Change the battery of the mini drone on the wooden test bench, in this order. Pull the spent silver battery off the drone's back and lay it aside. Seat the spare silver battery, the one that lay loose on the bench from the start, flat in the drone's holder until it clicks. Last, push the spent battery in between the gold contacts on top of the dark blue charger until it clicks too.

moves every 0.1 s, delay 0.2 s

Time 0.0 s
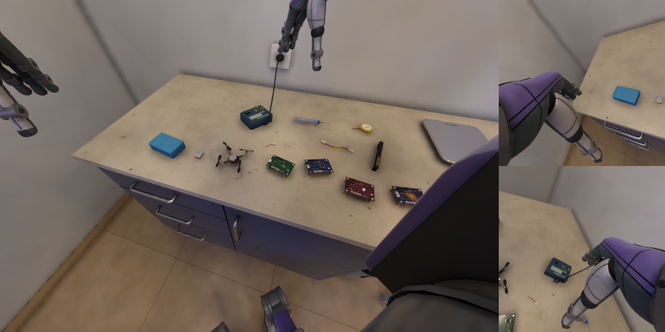C552 R527535351500600500455500589096t515488623i521606624m504606625r487607622e600494287 L424534302500600500545500411096t515512623i521394624m504394625r487393622e387513228

hold
Lm500502500
Li498500500m500519499r500511501
Li496500500m500544485r500542494
Li495500500m501554462r502563467
Lm502539457r503549448
Li498500500m502516470r502521457
Lm501504488r501502478
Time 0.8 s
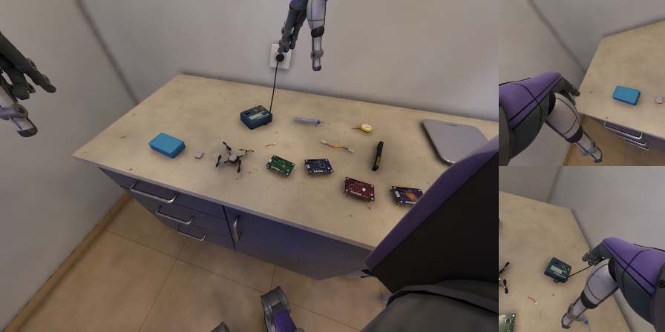C552 R527535351500600500455500589096t515488623i521606624m504606625r487607622e600494287 L424534302500600500545500411076t515512623i517395624m505448598r489451601e387513228

Lm500501494r500500492
Li500501500m500500496
L504503502500502500500t500494502i500506502m500500497
L511508505500504500500t500489501i500511501
L517512508500506500500t500489501i500515498
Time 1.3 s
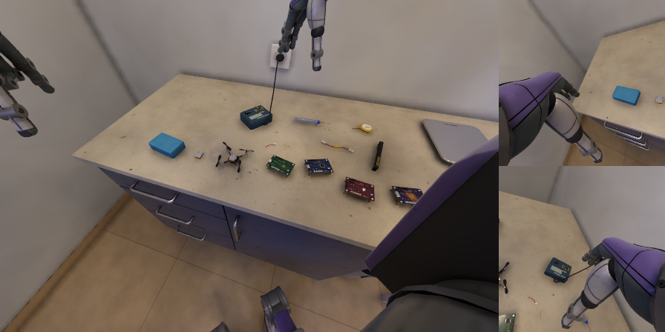C552 R527535351500600500455500589096t515488623i521606624m504606625r487607622e600494287 L424534303500600500545500411071t515512623i515396624m506456575r490460566e387513228

L521514510500508500500t500490499i500511495
L523516511500509500500t500491495i500510488
L525517511500509500500t500489489i501511485
L526518512500510500500t500488484i501511488
L527519512500511500500t501491487i501510494
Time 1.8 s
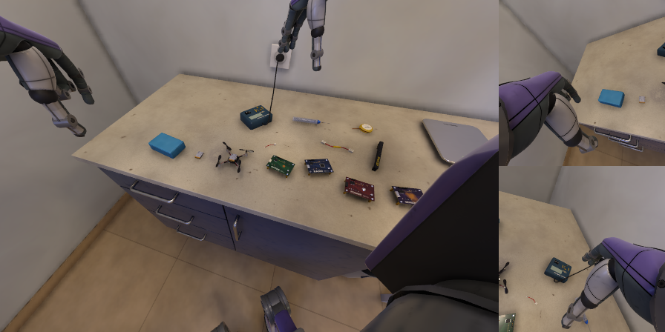C552 R527535351500600500455500589096t515488623i521606624m504606625r487607622e600494287 L434541307500600500532500405042t516494622i516417616m506456575r490460566e389516234

L527519512500510500500t501489493i500502499e507507515
L526518512501510500500t501491497i501504500e508507515
L526518512501510499500t500492498i502510497m500500498r500499499e509507515
L527519512500510499500t500501500i500502500m500500499r500499500e510509516
L527518512500510500500t500501500i499499501m500500501
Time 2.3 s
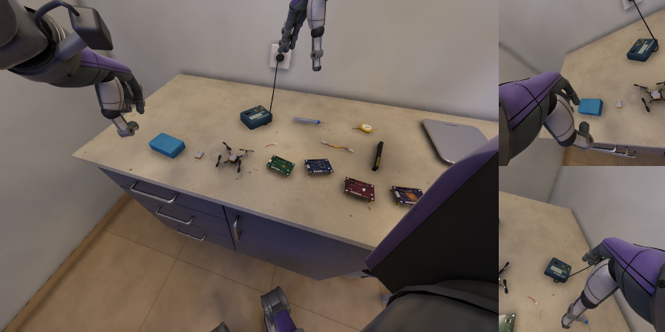C552 R527535351500600500455500589096t515488623i521606624m504606625r487607622e600494287 L447550313499600500515500401022t517478607i517427608m506456575r490460566e394520243

L526519512500510500500t500501500i499498501m500500501
L526519512500511500500t501489497i502511496m500500499r500500498
L526518512500510500500t500499500i500499500m501500500r500501500
L526518512501510499500i499497501m500500501
L526518512501510499500i499494502m500500501
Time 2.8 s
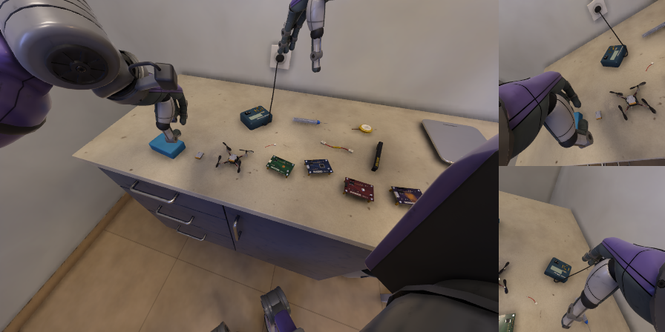C552 R527535351500600500455500589096t515488623i521606624m504606625r487607622e600494287 L464562320499600499493499400011t517472605i518436606m506456573r490459565e400526252

L526519512500510500500
L527519512500510500500e516507515
L524520511500509500500
L521521510501508500500
L516521507501506500500
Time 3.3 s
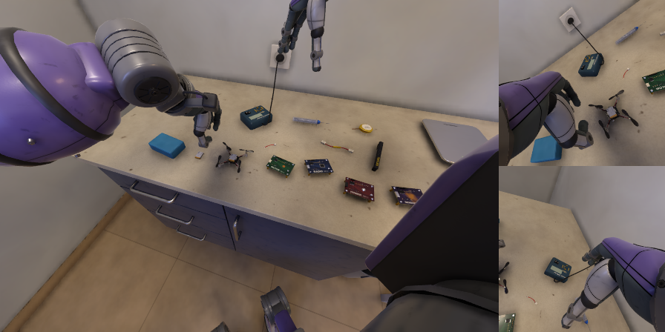C552 R527535351500600500455500589096t515488623i521606624m504606625r487607622e600494287 L478572327500600499475499403017t517476606i517430608m506456574r490460566e409531260

L513520505500505500500
L508517504500503499500
L504515502
L501510500
hold
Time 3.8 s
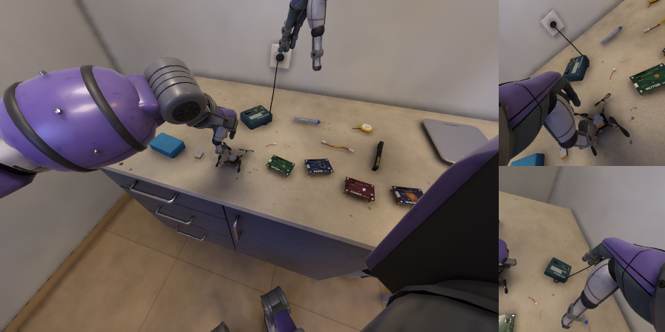C552 R527535351500600500455500589096t515488623i521606624m504606625r487607622e600494287 L485581330500600500466500406017t517476606i517430608m506456574r490460566e414537264

hold
L500502500
L502509500500499501500
L504517499500498501500
L503520499
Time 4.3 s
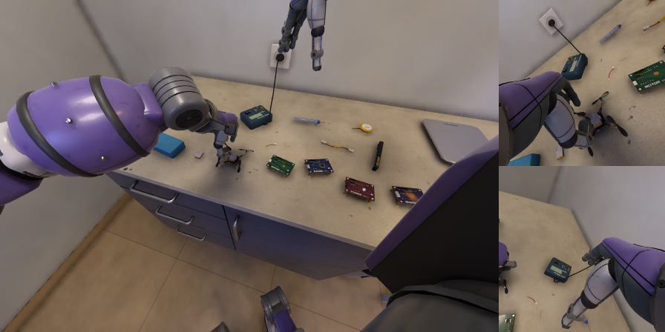C552 R527535351500600500455500589096t515488623i521606624m504606625r487607622e600494287 L486585330500600500466500406017t517476606i517430608m506456574r490460566e415539264

L502519499500499500500
L501514500e502505500
L501509500
L500506500
L500505500
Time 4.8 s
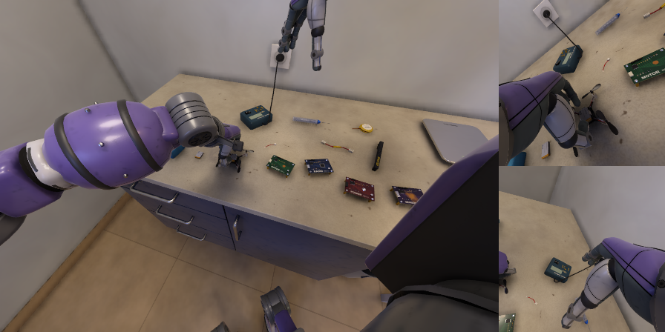C552 R527535351500600500455500589096t515488623i521606624m504606625r487607622e600494287 L487593329500600500468500405017t517476606i517430608m506456574r490460566e416544264

hold
L500501500
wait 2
Lt500498500i500503500
Lt500499500i500501500
Lt500496499i500503499m500500498r500499498
Lt500498500i500501500m499500500r500499500
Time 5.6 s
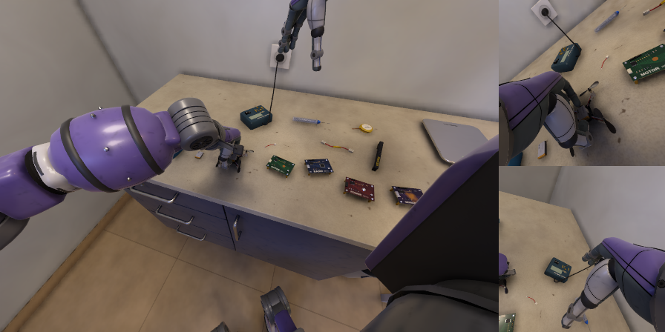C552 R527535351500600500455500589096t515488623i521606624m504606625r487607622e600494287 L487596329500600500468500405016t517475606i517432608m506456574r490460566e416545264

Li500502500m500500499
Lm500500501r500500501
hold
Lt501497499i501504499m500500499r500500499
Lt500499500i500501500m500500501r500501500
L500502500m500500501
L500503500t500500501i499499501m500500501r500500501
L500504500
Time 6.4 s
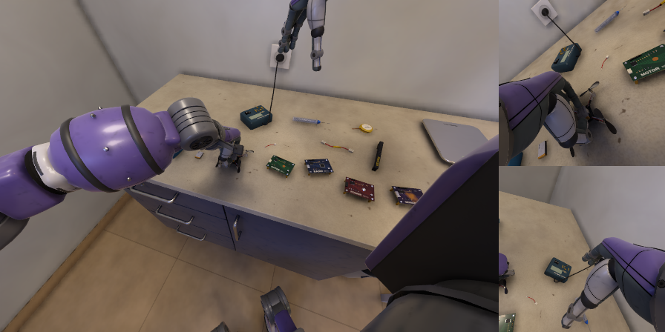C552 R527535351500600500455500589096t515488623i521606624m504606625r487607622e600494287 L487596329500600500468500405011t517472606i518435607m506457573r490460565e416545264

L500504500
hold
L500504500500500500500t501500500
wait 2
Lt501495498i501504499
Lt502483493i503515493m500500497r500500497
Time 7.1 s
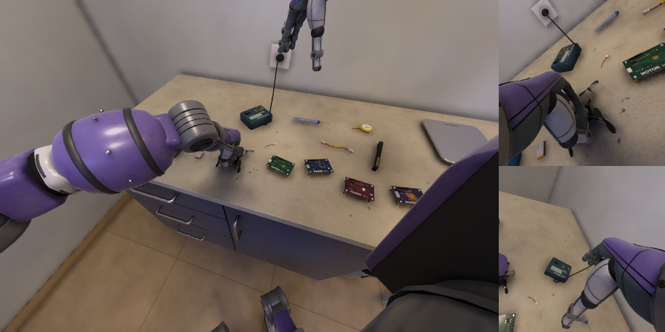C552 R527535351500600500455500589096t515488623i521606624m504606625r487607622e600494287 L487596330500600501468501405011t518472606i518435607m506457574r490460566e416546264

L500503499t503473486i505523486
Lt503470483i505525483m500500497r500500497
Li505526483m500500497r500500497
L500504500497500501500m500500497
L500504501494500502500m500500497r500500497
L500505501492500503500m500500497r500499497
L500505500492500503500
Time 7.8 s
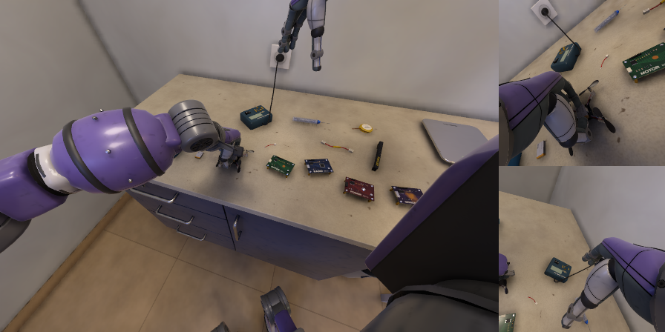C552 R527535351500600500455500589096t515488623i521606624m504606625r487607622e600494287 L487596330499600499468499405010t518470607i518435607m506457569r490460561e417546264

L500505500491500503500t504471481m500500497r500499497
L500504500491500503500
L500503500494500502500
L500501499i505525484m500499498r500499499
L500498499500500500500
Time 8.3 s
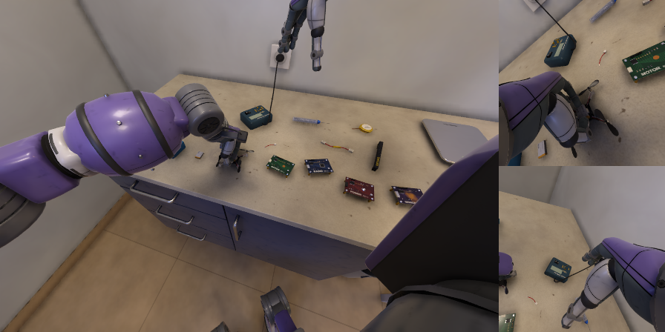C552 R527535351500600500455500589096t515488623i521606624m504606625r487607622e600494287 L487596330495599487469486406010t519471607i518435606m506457565r490458557e422543268

L500496499502500500500
L500494499505500499500
L500491499508500497500e489497494
L500490499510500496500
L500490499510500497500
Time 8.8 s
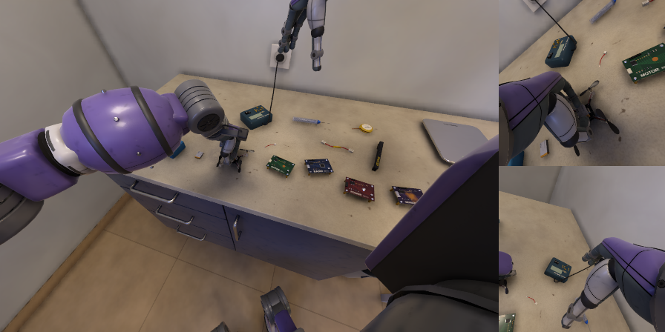C552 R527535351500600500455500589096t515488623i521606624m504606625r487607622e600494287 L487594329495599487469486406010t520470608i518435607m506456563r490457556e421542267

L500494499506500498500t501471480i506526483m500499500
hold
L500500500
hold
L499499501t501473481i506525484
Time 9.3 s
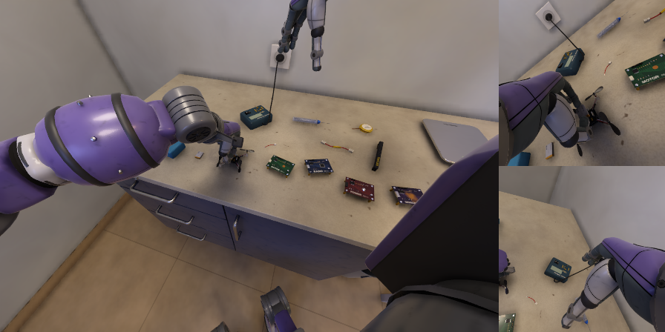C552 R527535351500600500455500589096t515488623i521606624m504606625r487607622e600494287 L487591329500600500468500405010t519470607i517435607m506455563r490457556e416542264

L496494509500501500500t500477485i505522488m500500499r500499499
L492490519500502500500t499481488i503518491
L487493532500503500500t499485491i503515493
L482498541500504500500t499489493i503512494
L480501545500504500500t499490494i502510495
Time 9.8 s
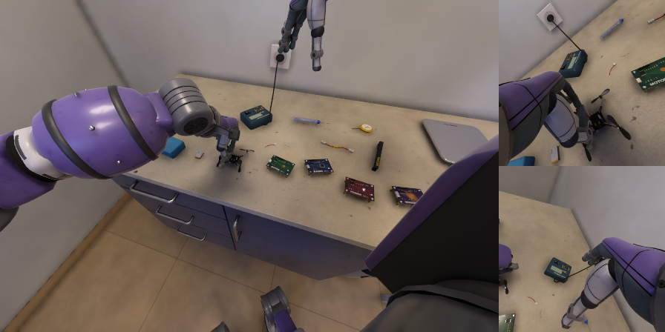C552 R527535351500600500455500589096t515488623i521606624m504606625r487607622e600494287 L485588334500600500467500406010t519470607i517434608m506455562r490456555e417541265

L481504543501504500500t499491495i501509496e520498512
L487515532501503500500t501492496
L493525517t501493497i501508497
L497525507
L499518502t501493497
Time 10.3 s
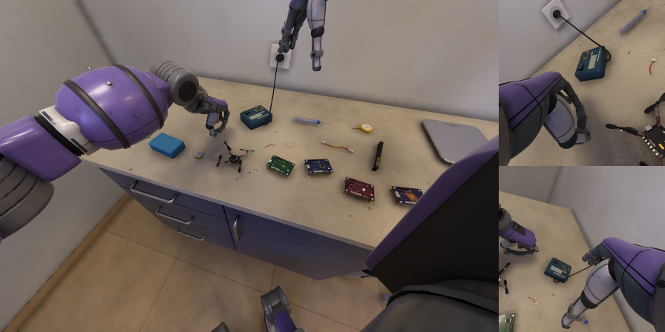C552 R527535351500600500455500589096t515488623i521606624m504606625r487607622e600494287 L476591355500600500460500408011t516470606i517434608m506455562r490456555e426541270

L500511500i502507497
L500508499i501507497
Lt501494497
hold
Li501506497
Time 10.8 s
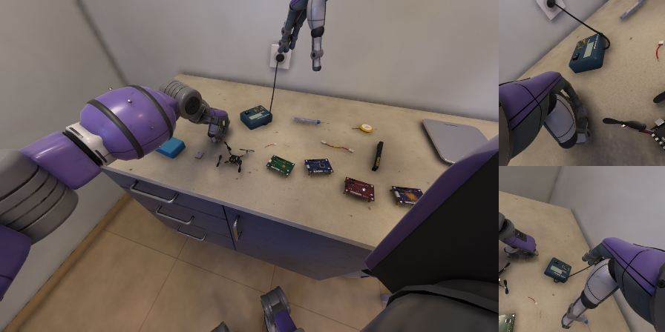C552 R527535351500600500455500589096t515488623i521606624m504606625r487607622e600494287 L476600357500600500460500408011t517470606i518435608m506455562r490456555e428546270

hold
Lt500495498i501505498
Lt500498500i500502500
Lt500501500i500499500
Lt500502500
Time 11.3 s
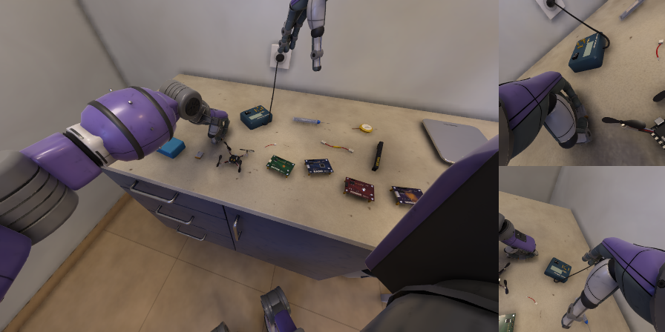C552 R527535351500600500455500589096t515488623i521606624m504606625r487607622e600494287 L476600356500600500460500408011t517471606i517435608m506455562r490456555e428546270

Lt500502500i500498500
Lt500503500i500498500
Lt499505500i499495500m500501502r500501502
Lt500504500m500502506r500502506
Li500498500m500501508r500503506
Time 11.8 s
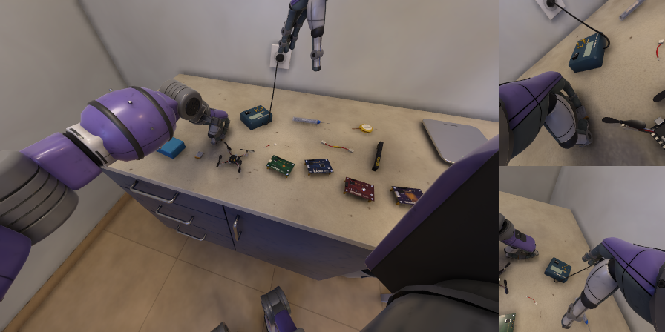C552 R527535351500600500455500589096t515488623i521606624m504606625r487607622e600494287 L476600356500600500460500408015t517473606i517432608m506455562r490456555e428546270

Lm500501507r500502507
Lm500500506r500501505
L500499500
L500496500r500500502
L500484500
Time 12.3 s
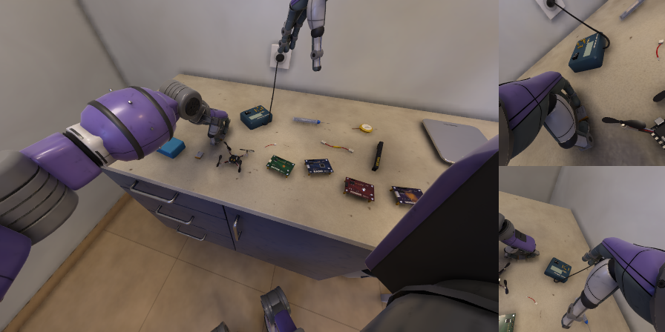C552 R527535351500600500455500589096t515488623i521606624m504606625r487607622e600494287 L476600356500600500460500408020t517477606i517429608m506457572r490460564e428546270

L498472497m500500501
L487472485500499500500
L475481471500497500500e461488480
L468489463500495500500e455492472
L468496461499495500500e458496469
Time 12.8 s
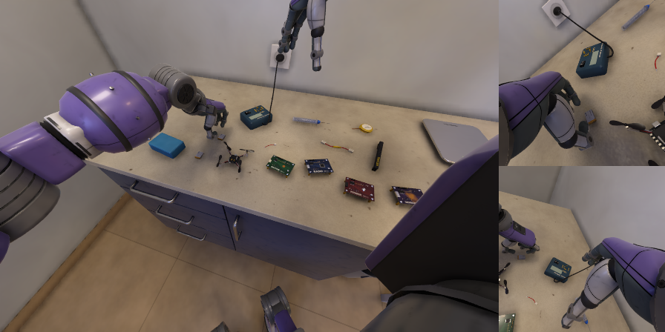C552 R527535351500600500455500589096t515488623i521606624m504606625r487607622e600494287 L475591355500600500461500408020t517477606i517429608m506457574r490460566e423542269

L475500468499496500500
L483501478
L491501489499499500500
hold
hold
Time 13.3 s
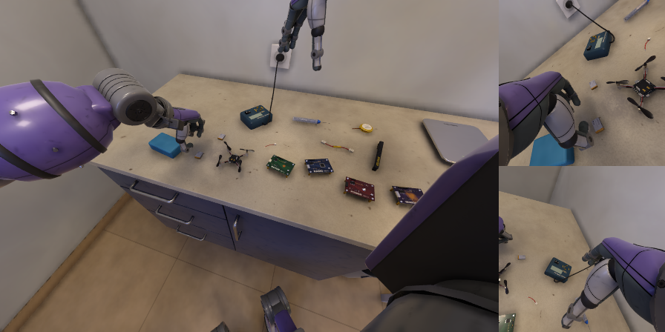C552 R527535351500600500455500589096t515488623i521606624m504606625r487607622e600494287 L459587337499600501468501405020t517477606i517429608m506457574r490460566e404539255

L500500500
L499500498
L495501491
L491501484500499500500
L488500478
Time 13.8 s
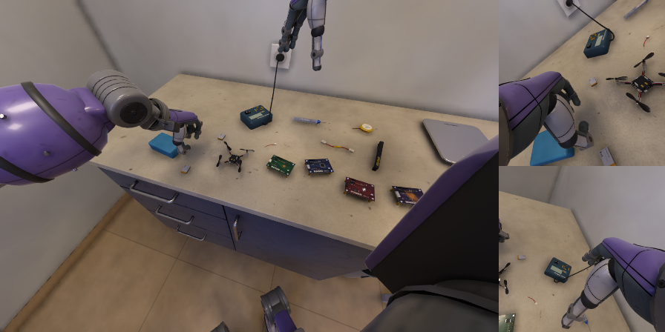C552 R527535351500600500455500589096t515488623i521606624m504606625r487607622e600494287 L458587336500600500468500405020t517477606i517429608m506457574r490460566e403539254

L487500475499499500500
L489500480
L493500487
L497500493
hold
